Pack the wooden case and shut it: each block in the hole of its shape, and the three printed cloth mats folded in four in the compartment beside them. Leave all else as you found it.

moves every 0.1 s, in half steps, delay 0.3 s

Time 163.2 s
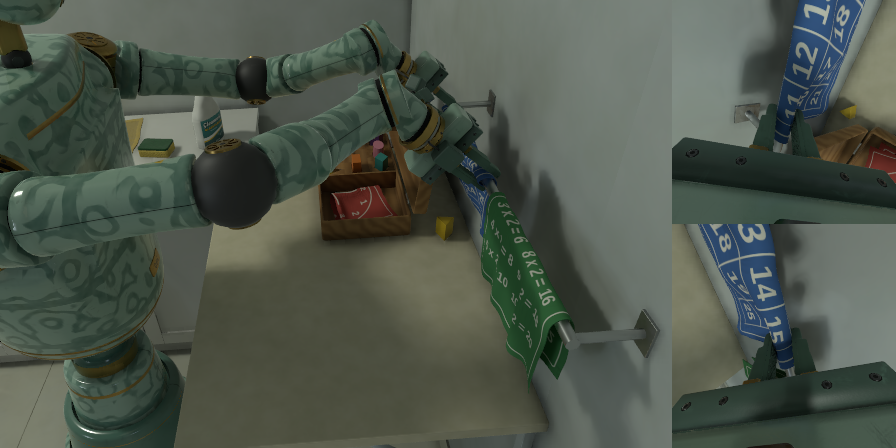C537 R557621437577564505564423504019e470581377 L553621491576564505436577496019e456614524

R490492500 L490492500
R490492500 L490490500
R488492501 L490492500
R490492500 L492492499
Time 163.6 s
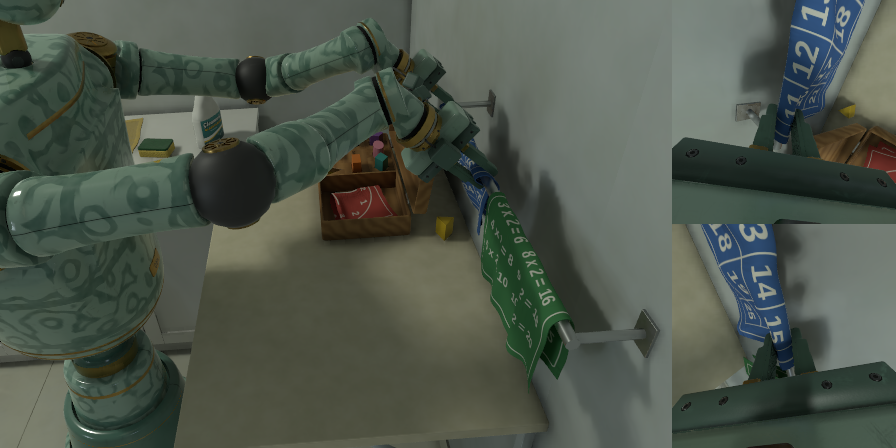C537 R556620437577564505564423504019e470581376 L552620491576564505436577496019e456614525

R490492500 L492492499
L492492499500500500497
R493494500500500500497 L494494499500500500497
R494496499500500500497 L496496501500500500497
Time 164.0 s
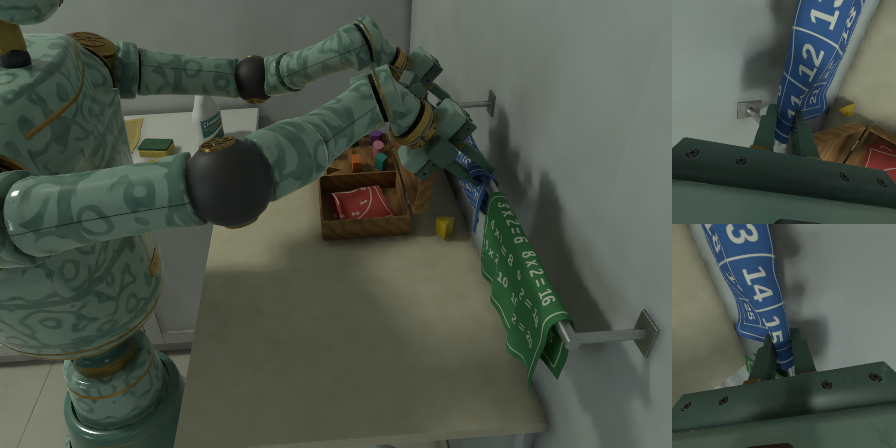C537 R555619437577564505564423504019e470580376 L551619491576564505436577496018e455614525

R494496499500500500497 L496496501500500500497
R494496499500500500497 L494496499500500500497
R496496501 L494496499
R497496500500500500497 L496498501500500500497
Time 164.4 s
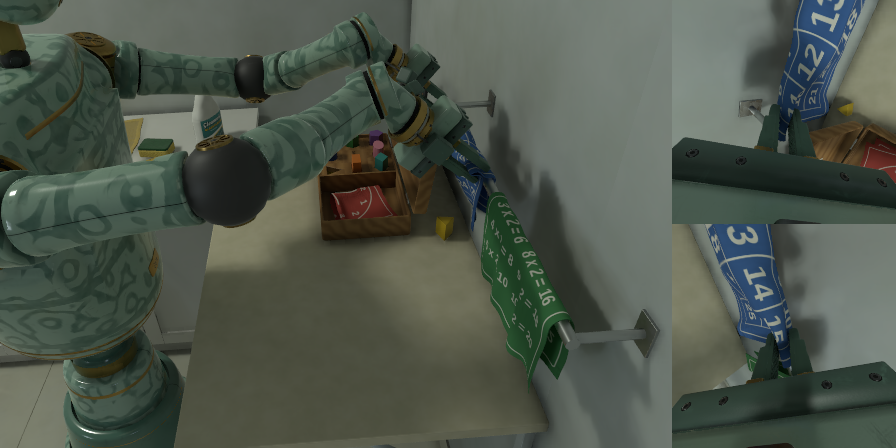C537 R553618437577564505564423504014e470579375 L550618491576564505436577496011e455614526

hold
R499498498500500500497
hold
hold
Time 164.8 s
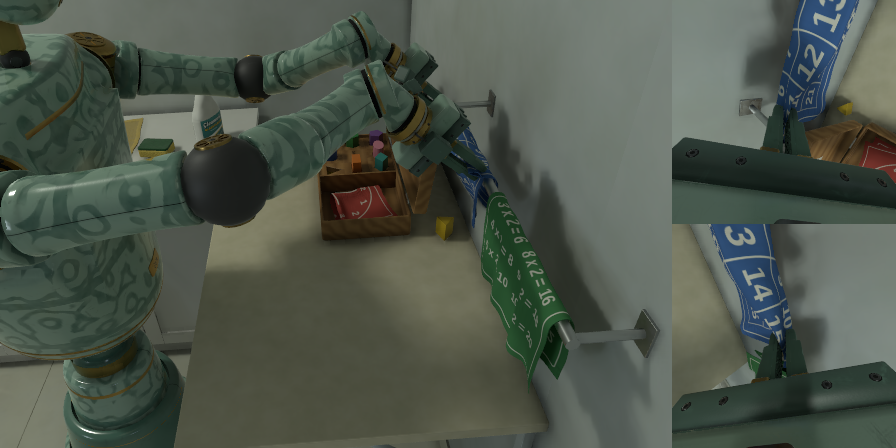C537 R553617437577564505564423504007e470578374 L549617491576564505436577496005e455614526

hold
hold
R498502501500500503507
hold
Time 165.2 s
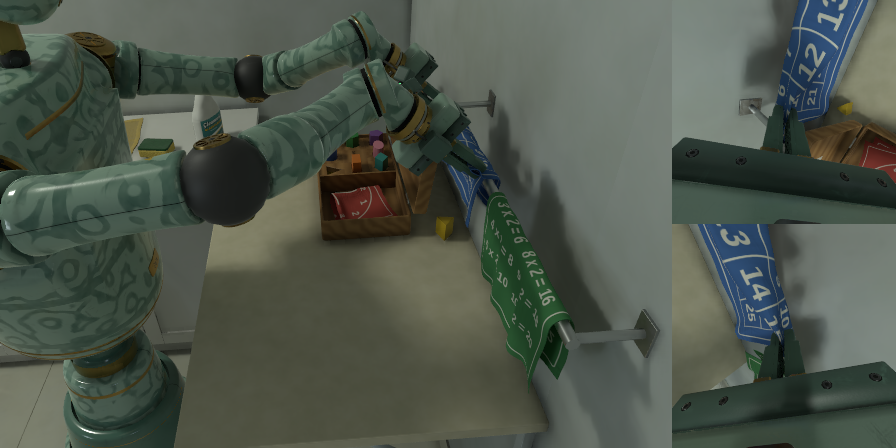C537 R553617437577564506563423504004e470578374 L549618491576564505436577496005e455614526

R500502500500500500500
hold
hold
hold
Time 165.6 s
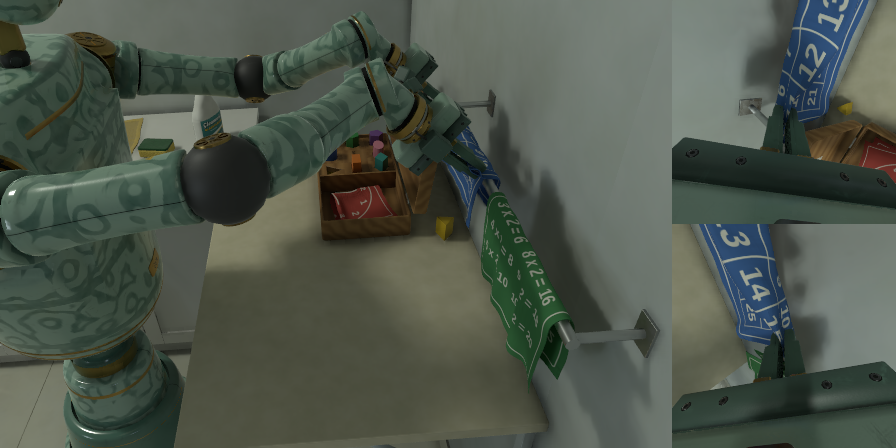C537 R553617437577564505564423505004e470578374 L549618491576564505436577496005e455614526

hold
hold
hold
hold
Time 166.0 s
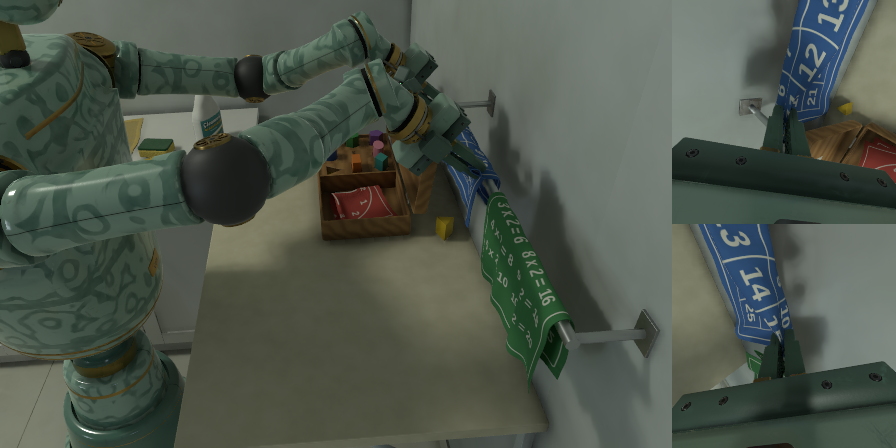C537 R553617437577564505564423505004e470578374 L549618491576564505436577496005e455614526

hold
hold
hold
hold
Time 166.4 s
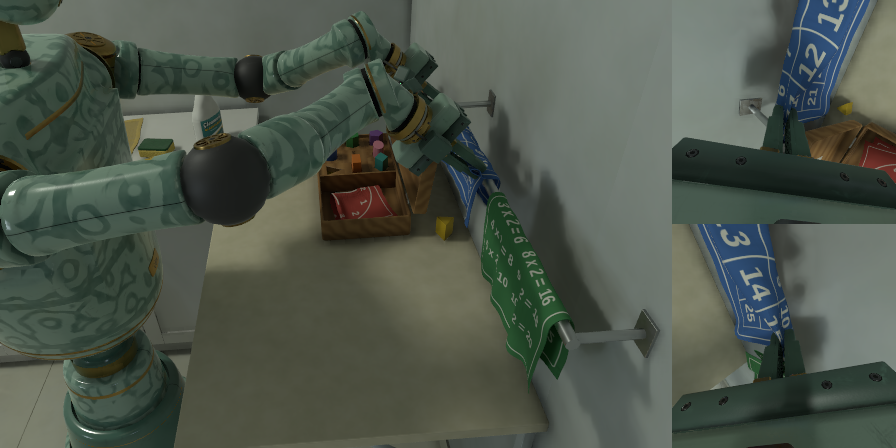C537 R553617437577564505564423505004e470578374 L549618491576564505436577496005e455614526

hold
R497498500501500502490 L497494500
R494494499500500503500 L494490499
R492486499500500503500 L493484500500500503500
R487484499501500504500 L490478500501500504500
R487476499499500506500 L487472499501500504500
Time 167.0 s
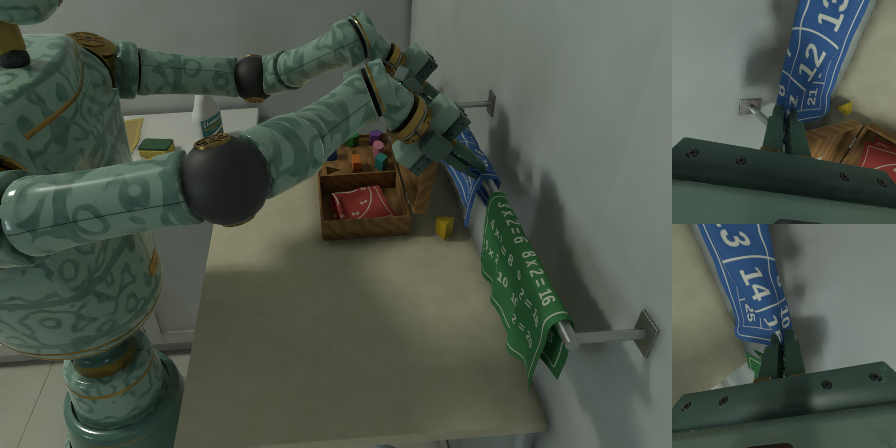C537 R553616437577564506564423504004e469578374 L549617491576564505436577496005e455614526

R484470499499500506500 L484470499499500506500
R483466500499500506500 L482468498499500506500
R483468500499500506500 L482468498499500506500
R483470500501500504500 L482470498499500506500
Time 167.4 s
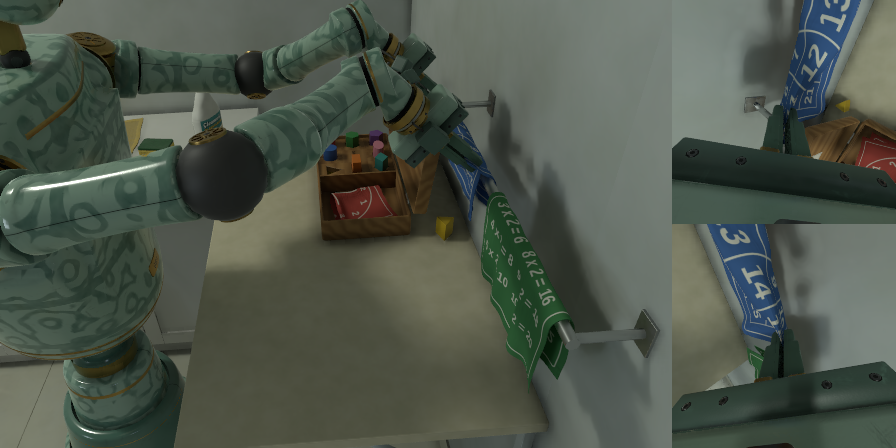C537 R551613437575566505566425505003e469576374 L547613491575566505434575496005e456611526

R480472499502502506500 L482472498501500504500
R474476498500502507500 L476474497501500504500
R469478497499500506500e491474494 L470478499500500507500
R466482497499500506500 L466482500
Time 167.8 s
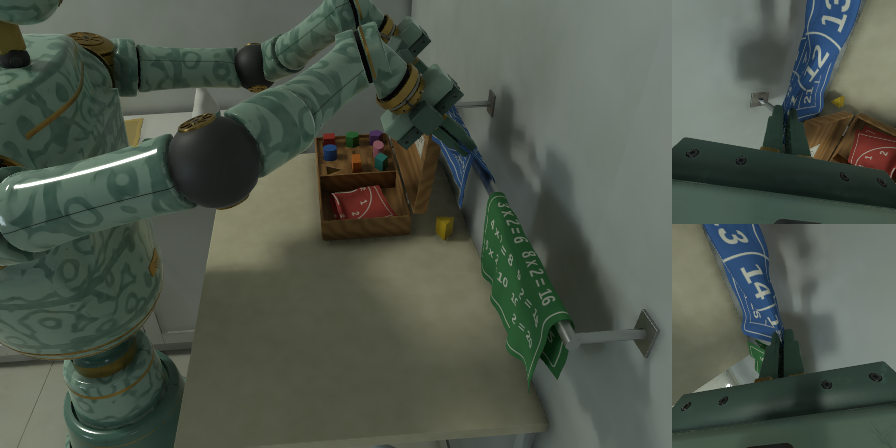C537 R547606437572569505569428505003e468572373 L543606490572569505431572495005e457607526

R463484496499500506500 L464484498499500506500
R462484498499500506500 L463486499500500507500
R462486498499500506500 L462486498
R463488496500500507500 L462488498501500504500
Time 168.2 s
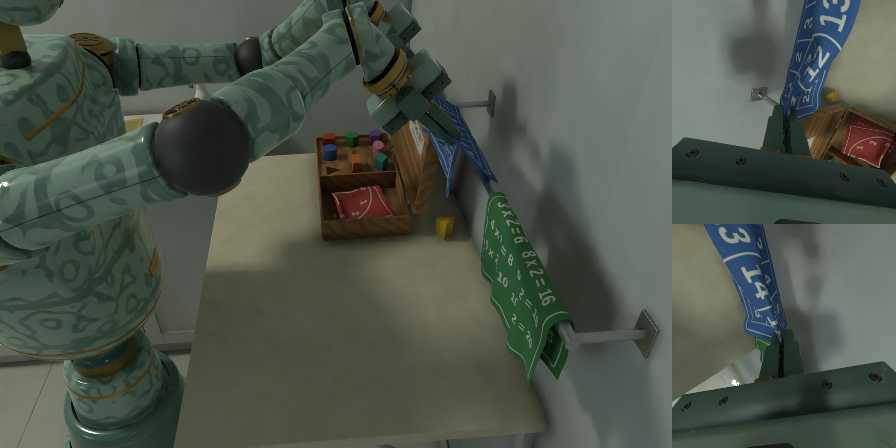C537 R541601436569572505572431505003e466567371 L537602490569572505428569495005e457605527

R465494495500500507500 L463492496500500507500
R467504494499500506500 L468504493500500507500e497498507
R471516491499500506500 L471516491499500506500e498508504
R478530489500500507500 L478530489497500507500
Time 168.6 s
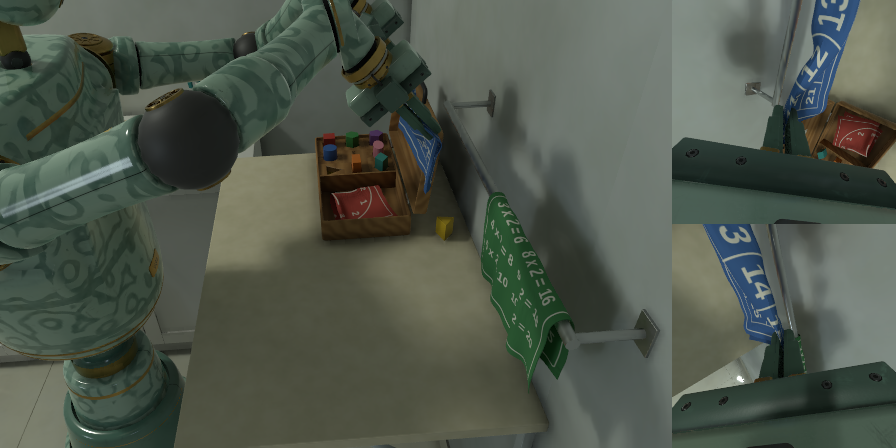C537 R533598436566575504575434505003e464563368 L529599489566575505426567495005e456603529

R479540488500500507500 L481540487500500507500
R481546487499500506500 L481546487500500507500
R480546485499500506500 L481546487500500507500
R482548485500500507500 L482548485499500506500
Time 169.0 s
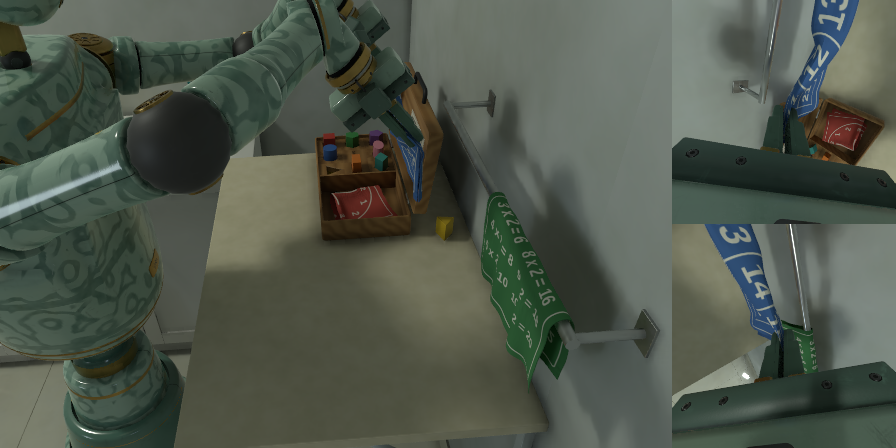C537 R527602434563578504578437505003e463563365 L523602487563578504423563494005e455604531

R484552484500500507500 L484550484499500506500
R487556485500500507500 L489554484500500507500e496534491
R490558482499500508500 L491560484500500507500
R495562482499500508500 L495564482499500508500
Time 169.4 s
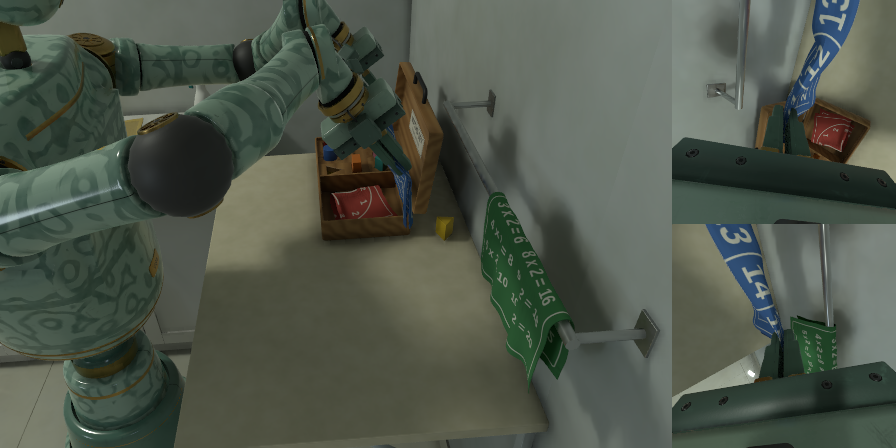C537 R523612431559580504580441506003e464567361 L519613484559581504420559494005e454608532

R496566483500500507500 L495564482
R496566483500500507500 L497566482499500506500
R495566482499500506500 L497566482500500507500
R496566481499500506500 L496566483500500507500
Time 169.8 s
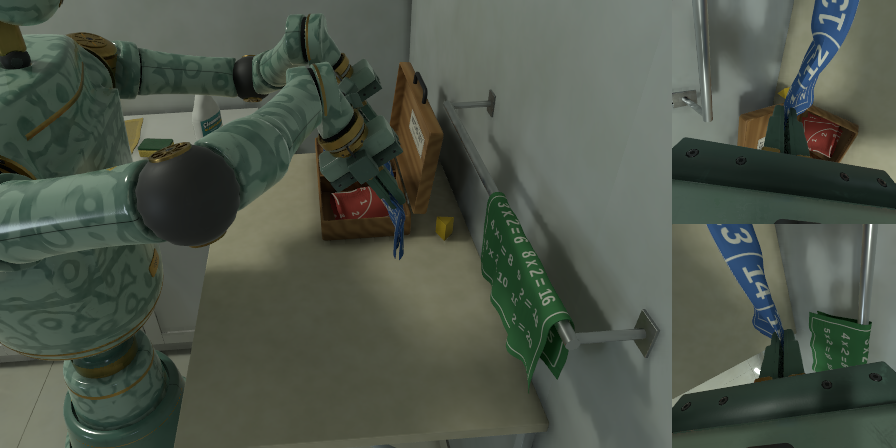C537 R521626427555584504583445506003e465573358 L517626481554584504416555494003e453616530

R497566482500500507500e502532489 L496566483499500506500
R496566483500500507500e501528492 L496566481499500506500
R496566483499500506500 L496566481500500507500
R497566482499500506500 L497566482500500507500
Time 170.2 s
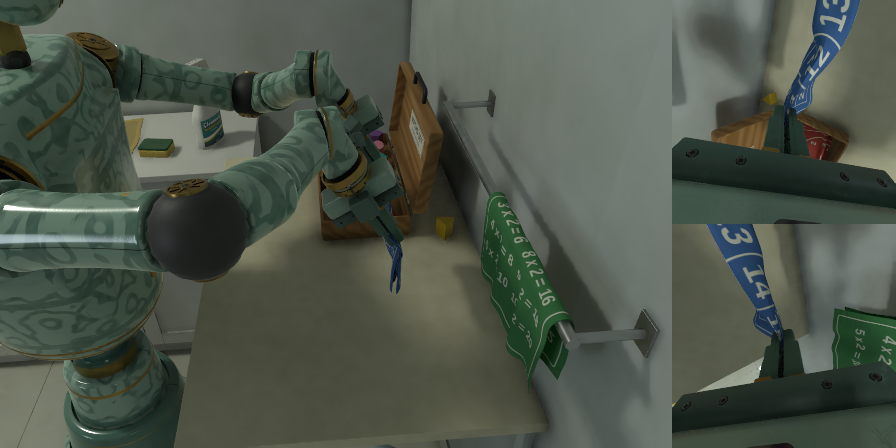C537 R520641423551586503586449506003e466581355 L517641477550586504414550494003e451624528

R496566481500500507500 L496566483499500506500
R496558483500500507500 L496558483499500506500
R496548488 L496546488499500506500
R496534491500500503500 L497534492
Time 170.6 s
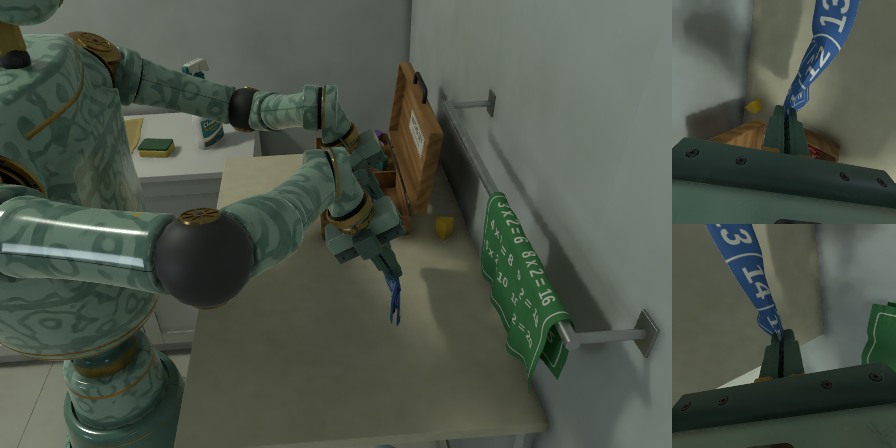C537 R520656419546589503588454506003e467588353 L516656473546589504411546494003e449630524

R498520494 L498522494
R499508498 L498510497
hold
hold
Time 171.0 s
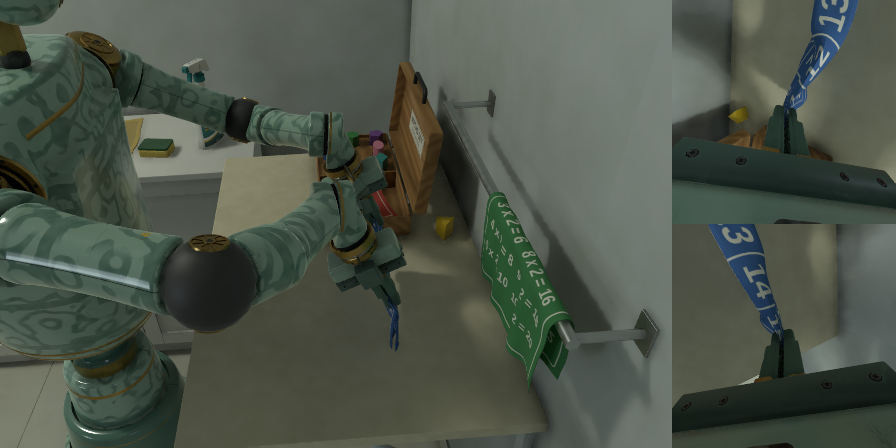C537 R520667416543590503590457506003e466594352 L516667470542590503410543494003e448635521

L500498500
R499500498
hold
hold
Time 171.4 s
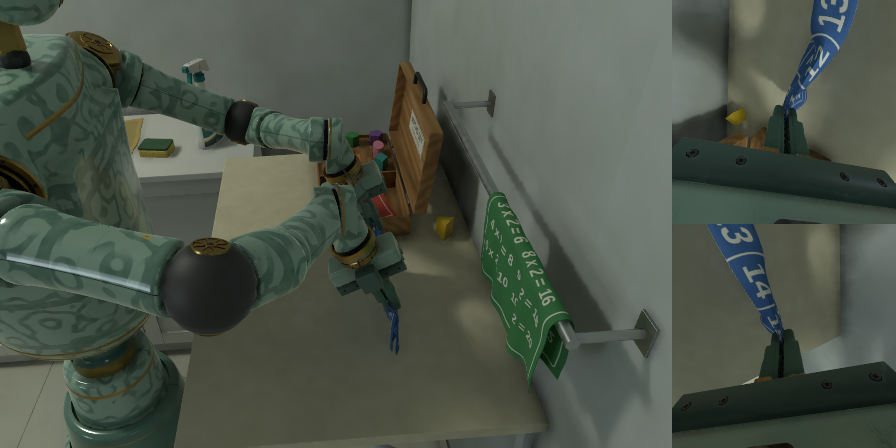C537 R520668416543590503590457506003e466595352 L516668470543590503410543494003e447635521

R498498501
hold
hold
hold
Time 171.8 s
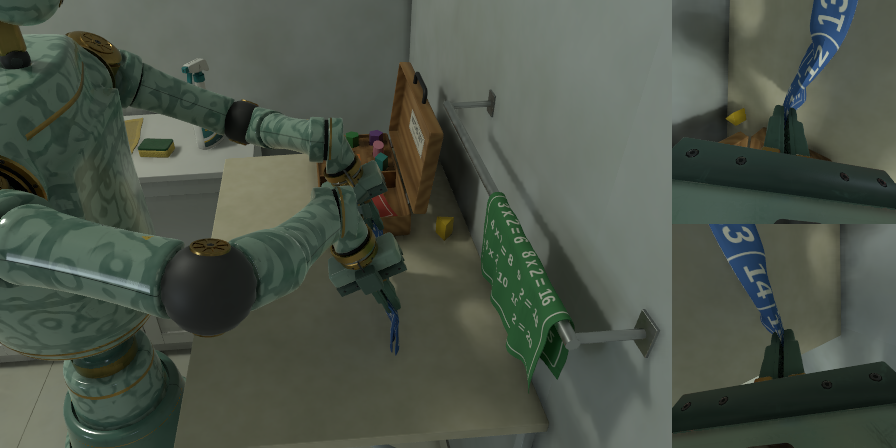C537 R520668416543590503590457507003e466595352 L516668470543590503410543494003e447635521

R497502500 L496502501
R492506499 L490506500
R484512499 L486512500
R480516499500500497500 L483518500500500497500
R474522498 L477524499499500496500
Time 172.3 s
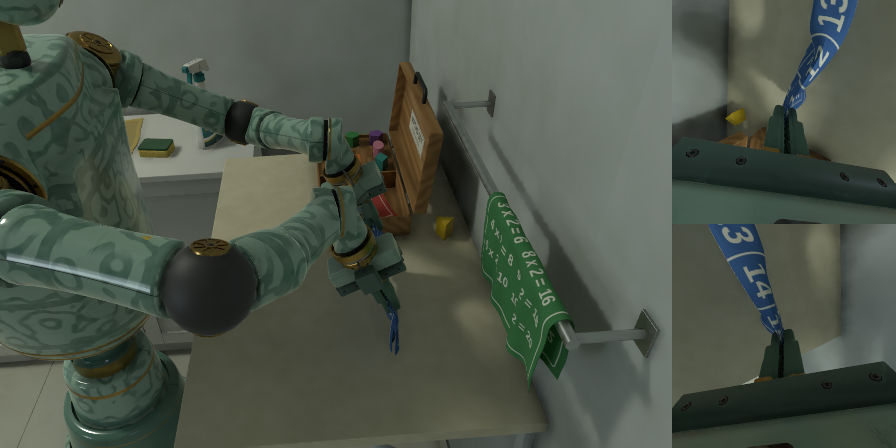C537 R519668416543590503590457507003e466595352 L515669470543590503410543494003e447635521

R472524498500500497500 L472526498499500496500
R472524498501500494500 L470526499500500497500
R472524498 L470526499500500497500
R472524498499500496500 L473526500501500494500
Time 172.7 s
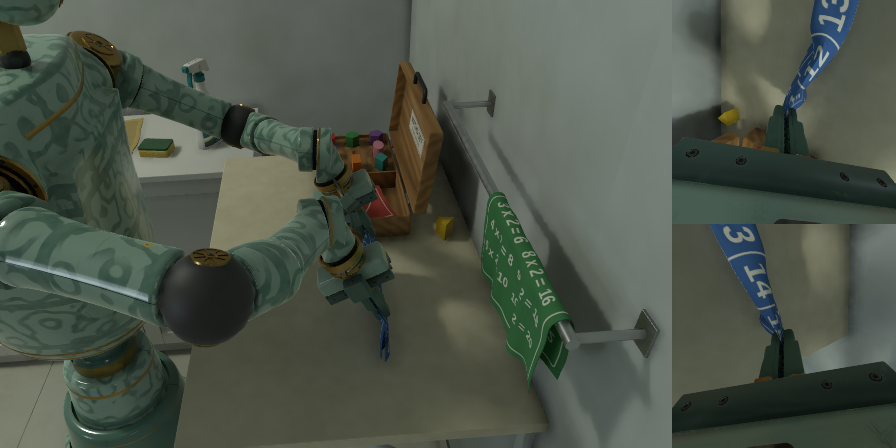C537 R515673416544590503589456506003e466597351 L511673469545589503411545494003e445638523

R471524496500500493500 L473524500500500493500
R472520498501500492500 L472522498500500493500
R472518498501500492500 L472520498501500492500
R472520498500500490500 L473520500500500490500
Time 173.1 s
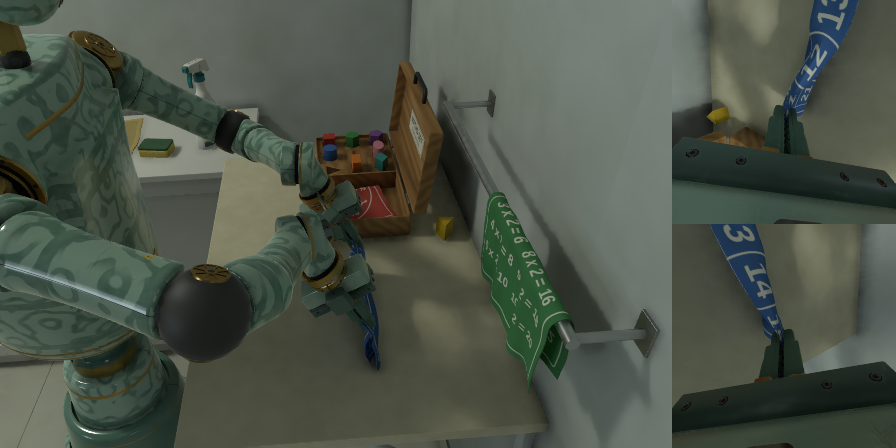C537 R509678415548588503587452506003e465601349 L505679469548588503412548494003e440643526

R472520498500500490500 L473520500500500490500
R472518498500500490500e497516500 L472518498500500490500
R472518498500500490500 L472518498500500490500
R473518500500500490500 L473520500501500492500
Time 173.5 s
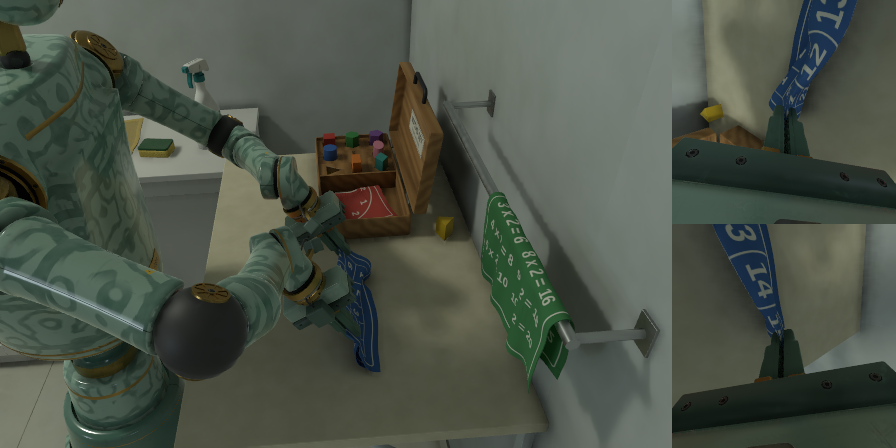C537 R503683415554584504584446506003e463605347 L499684469554584503416554494003e435647528

R473518500500500490500 L474518498500498490500
R474520498500500490500 L474518498500500490500
R476518497500500490500 L476518500502500489500
R477518499500500490500 L477518499502500489500
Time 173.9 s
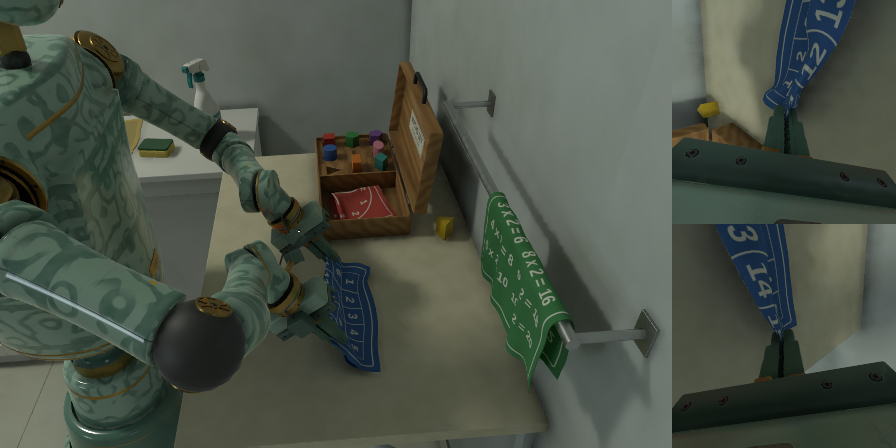C537 R497687414560580504579440506003e462610347 L493688468560580504420560495003e430651530

R477518499502500489500 L479518498499500488500
R477518499501500487500 L477518499499500488500
R476518497499500488500 L477518499502500489500
R477518499500500490500 L477518499502500489500
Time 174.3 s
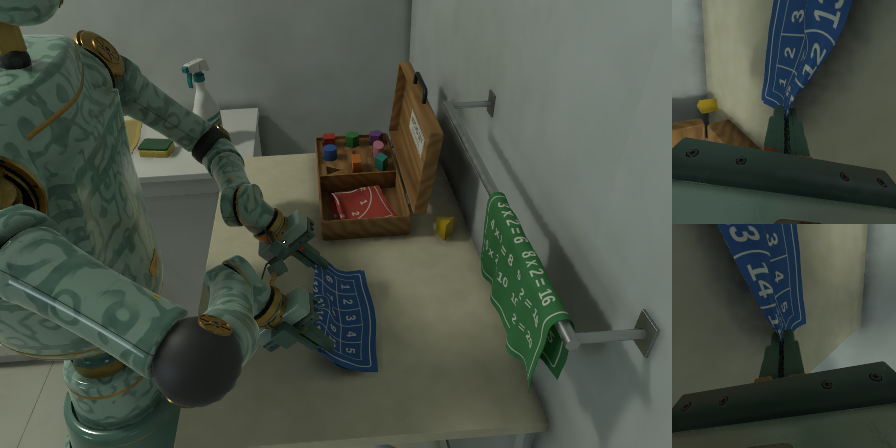C537 R492691414566575505575434505003e461616347 L488692468566575504425566495003e425654532

R479518498502502489500 L477518499500500490500
R482516498500502490500 L482516498500500490500
R484512499500500490500e495518506 L484514499501500492500
R489510498 L488508501501500494500
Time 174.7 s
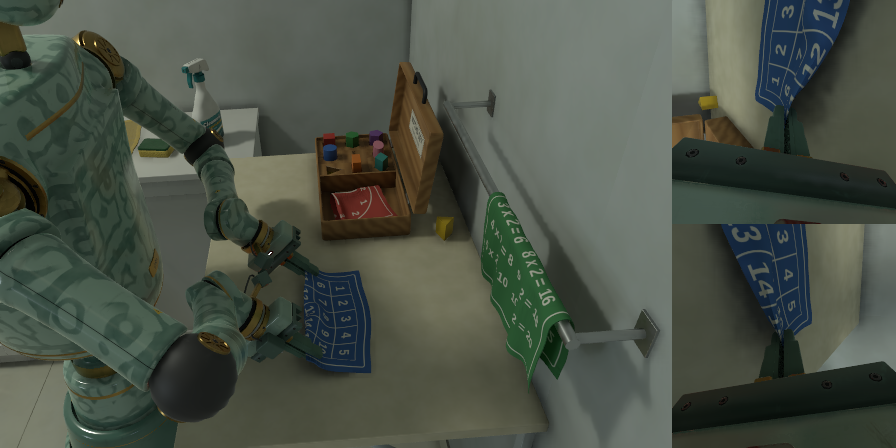C537 R487695414572569505569428505003e458623347 L483696468572569505431573496003e420656533

R492506499499500496500 L493506500499500496500
hold
L497500500
hold
